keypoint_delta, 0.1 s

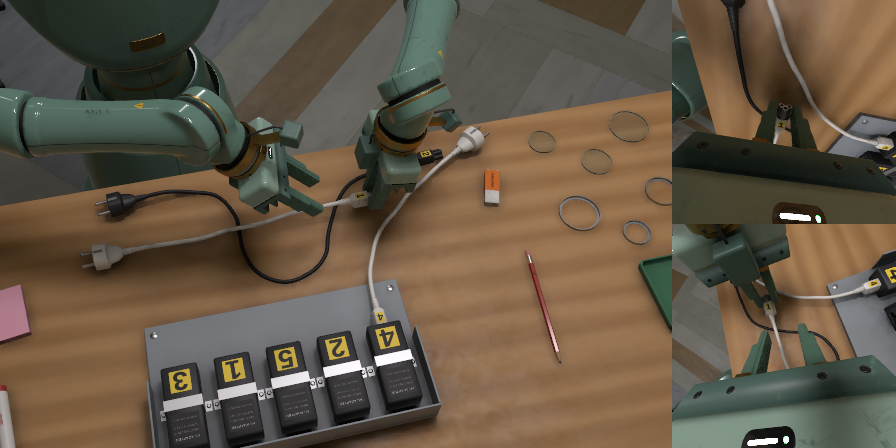R -14 875 604, 65 76 8, 12 0 -99, 38. L 76 929 642, -18 98 -5, 22 -1 -98, 20. Camera 1768, 2 84 54, 100 -2 0

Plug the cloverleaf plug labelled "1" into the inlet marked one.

R505506500499500500500500501 L488482483506501524517501486
